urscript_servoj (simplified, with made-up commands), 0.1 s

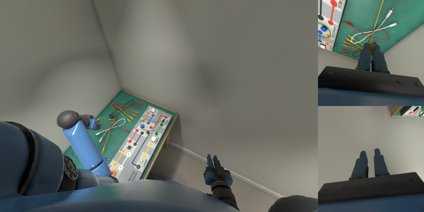R joints 0 -62 144 1 -21 -1, 284 -216 255, 87 0 -49, 0 100 0, 18. L joints 42 -4 132 13 -113 -32, 361 411 237, 32 1 -95, -7 100 -1, 10. Torso joints 805. Base. Camera 101 12 900, 57 9 -82, 16 -99 0
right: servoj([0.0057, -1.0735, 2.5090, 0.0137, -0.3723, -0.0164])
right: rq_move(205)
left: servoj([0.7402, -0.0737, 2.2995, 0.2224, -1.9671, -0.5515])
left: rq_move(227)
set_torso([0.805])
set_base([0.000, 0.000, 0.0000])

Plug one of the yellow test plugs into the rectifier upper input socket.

right: servoj([0.0026, -1.0733, 2.5090, 0.0066, -0.3727, -0.0083])
left: servoj([0.8505, -0.0777, 2.3816, 0.4046, -1.9723, -0.5242])
left: rq_move(255)
